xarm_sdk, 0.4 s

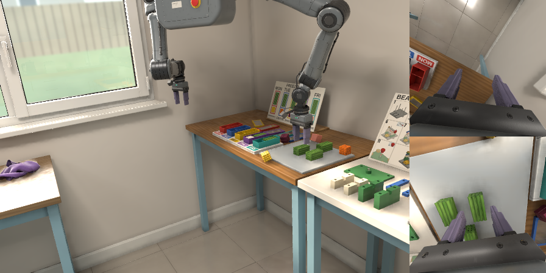R 159 -394 878, 0 0 -100, 50 87 0, 54. L 285 360 993, 0 0 -100, 18 98 0, 66. Base. Camera -1297 -863 1400, 79 54 -30, 54 -84 -9
right.set_servo_cartesian([158.7, -393.9, 877.7, -179.9, 0.1, 150.0])
right.set_gripper_position(490)
left.set_servo_cartesian([284.8, 359.6, 993.4, 179.9, 0.1, 169.8])
left.set_gripper_position(600)
base.move(0.0, 0.0, 0.0)

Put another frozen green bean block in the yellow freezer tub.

right.set_servo_cartesian([159.0, -393.9, 855.1, -179.9, 0.1, 150.5])
right.set_gripper_position(273)
left.set_servo_cartesian([284.9, 359.8, 993.5, 179.9, 0.1, 169.8])
base.move(0.3, 0.0, 0.0)
